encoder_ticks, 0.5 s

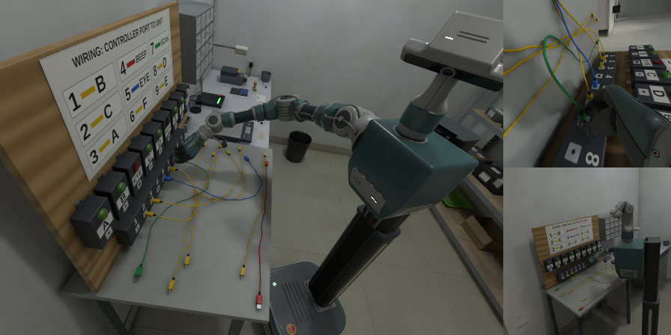R joints 17 70 -31 70 131 -33 -131, 569 -506 864, 67 -28 -69, 38 92 0, 3, tips 16 34 124, 18 60 126, 7 45 62, -10 43 56, -22 42 51. Torso joints 731. Base. Camera 611 337 1562, -32 -69 -65, -94 30 15
2240,2846,1694,2848,3543,1673,559,3,16,34,124,18,60,126,7,45,62,-10,43,56,-22,42,51,731,0,0,2048

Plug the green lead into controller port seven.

2257,2836,1692,2829,3534,1663,558,0,18,60,113,21,33,113,6,44,63,-10,43,56,-21,42,51,731,0,0,2048
